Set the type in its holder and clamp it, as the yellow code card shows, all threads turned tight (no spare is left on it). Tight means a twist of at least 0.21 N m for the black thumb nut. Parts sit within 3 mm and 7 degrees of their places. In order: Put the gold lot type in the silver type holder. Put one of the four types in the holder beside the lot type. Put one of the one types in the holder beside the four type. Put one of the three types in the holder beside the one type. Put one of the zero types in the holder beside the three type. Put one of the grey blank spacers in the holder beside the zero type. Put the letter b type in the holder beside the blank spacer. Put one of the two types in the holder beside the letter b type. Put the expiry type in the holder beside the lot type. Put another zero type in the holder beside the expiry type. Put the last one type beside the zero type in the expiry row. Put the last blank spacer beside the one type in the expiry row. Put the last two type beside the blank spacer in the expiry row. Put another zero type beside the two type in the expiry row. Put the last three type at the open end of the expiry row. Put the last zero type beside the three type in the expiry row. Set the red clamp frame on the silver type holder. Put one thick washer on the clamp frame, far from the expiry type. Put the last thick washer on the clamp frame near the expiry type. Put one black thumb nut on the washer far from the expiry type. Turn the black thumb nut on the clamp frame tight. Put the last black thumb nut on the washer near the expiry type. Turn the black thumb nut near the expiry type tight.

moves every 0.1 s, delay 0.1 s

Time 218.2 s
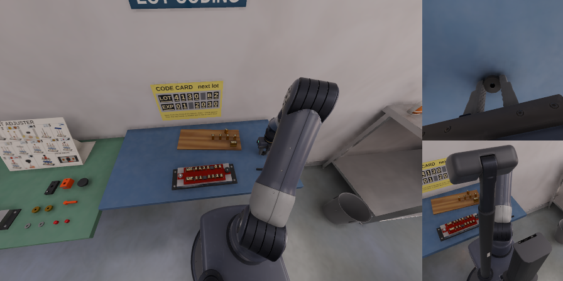C550 R581676372500600500600500502027e562551325 E494550

R500469500
R499466499500499501500
R493473497500494501500
R485482494500486500500
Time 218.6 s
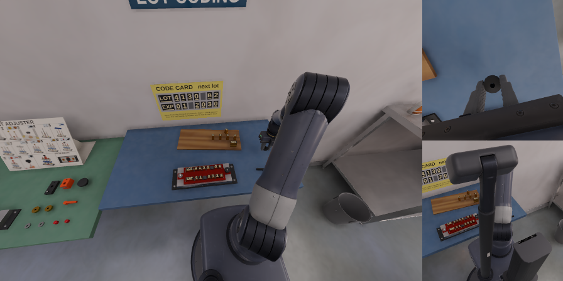C550 R581663372500600501600500503027e559545318 E494550

R469490489500472500500
R455494484501459500500
R446495481501451500500
R443495480500448500500
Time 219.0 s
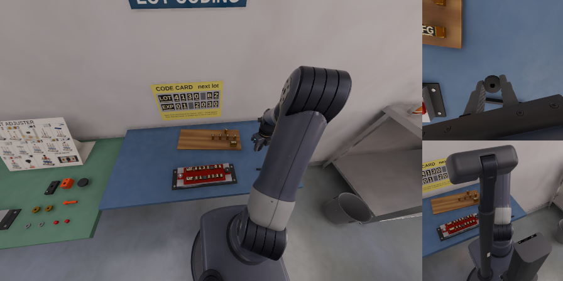C550 R565659367500600501587500550027e552539313 E494550

R444496480500449501500
R443497480500448501500
R444497480500449501500
R443498480500448501500
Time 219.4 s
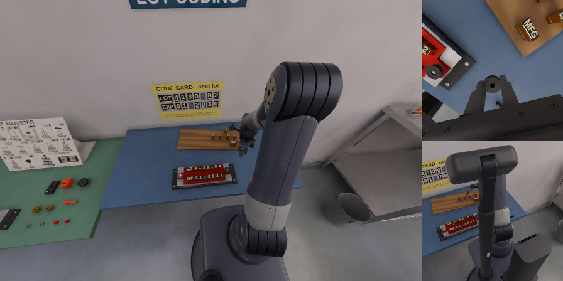C550 R541658358500600500527500596027e541534306 E494550

R444499481500448501500
R444499481500448500500
R444500481500448500500
R444501481500448501500
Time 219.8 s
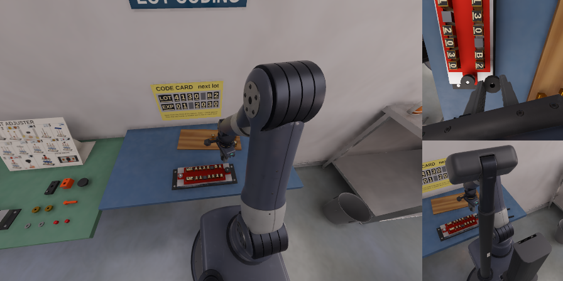C550 R516658350501600500451500587027e530532301 E494550

R444502480500448501500
R444502480500448501500
R444503481499449501500
R443504482499449501500
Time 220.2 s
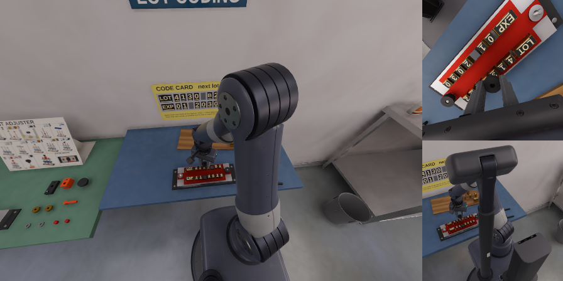C550 R492658341501600501404500527027e520533298 E494550

R444504482499450501500
R448503482500452501500
R458504486500461501500
R472504491500474501500
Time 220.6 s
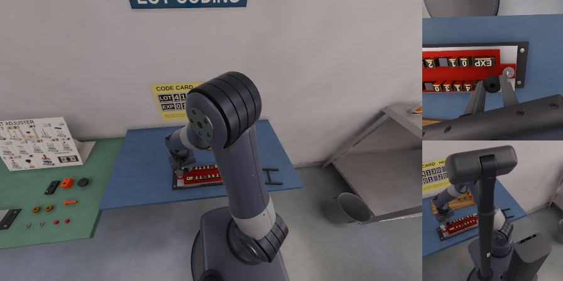C550 R469660333501600501411501455027e508536296 E494550

R487502496499488501500
hold
hold
hold
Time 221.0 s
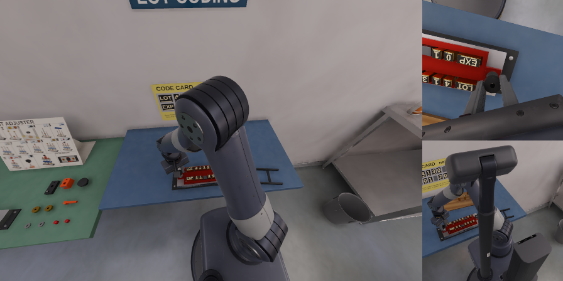C550 R463661331500600500419500441027e504537296 E494550

hold
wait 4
R501502501
R501505501501500499500
R501505500
